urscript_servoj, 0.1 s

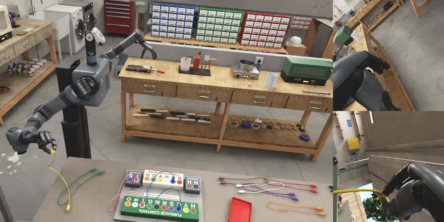R joints -55 11 74 101 -26 59 57, 71 -673 370, 74 -59 -34, 58 30 75, 0, tips 14 35 123, 24 58 125, 6 45 63, -13 42 57. L joints -30 64 65 106 86 -92 -12, 332 635 359, 0 0 -100, -100 0 0, 96, tips 17 13 122, 29 -106 123, 6 -107 125, -18 -107 121. Torso joints 757. Base. Camera 611 -1538 1185, -3 85 -53, 99 8 8
servoj([-0.9561, 0.1962, 1.2959, 1.7550, -0.4611, 1.0325, 0.9912]) # right
rq_move(255) # right
set_thumb([0.014, 0.035, 0.123]) # right
set_index([0.024, 0.058, 0.125]) # right
set_middle([0.006, 0.045, 0.063]) # right
set_ring([-0.013, 0.042, 0.057]) # right
servoj([-0.5245, 1.1240, 1.1400, 1.8564, 1.5050, -1.5982, -0.2169]) # left
rq_move(0) # left
set_thumb([0.017, 0.013, 0.122]) # left
set_index([0.029, -0.106, 0.123]) # left
set_middle([0.006, -0.107, 0.125]) # left
set_ring([-0.018, -0.107, 0.121]) # left
set_torso([0.757])
set_base([0.000, 0.000, 0.0000])

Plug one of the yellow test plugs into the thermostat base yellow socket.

servoj([-0.8939, 0.1853, 1.4530, 1.8361, -0.5336, 1.1195, 1.1337]) # right
set_thumb([0.020, 0.053, 0.117]) # right
set_index([0.023, 0.040, 0.117]) # right
set_middle([0.006, 0.045, 0.064]) # right
servoj([-0.5248, 1.1231, 1.1397, 1.8574, 1.5049, -1.5978, -0.2168]) # left
set_base([0.000, 0.000, -0.0001])
